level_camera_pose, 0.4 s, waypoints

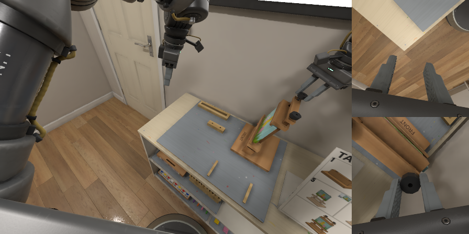R 475 302 397, -14 98 10, -28 -14 95, 29. L -30 275 462, -19 98 -1, -11 -3 -99, 43. Camera 1381, 0 73 68, 100 0 0
R619575349486598510472486595029 L492569366481598499489497401043

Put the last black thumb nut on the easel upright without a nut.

R618578350486598511472486595000
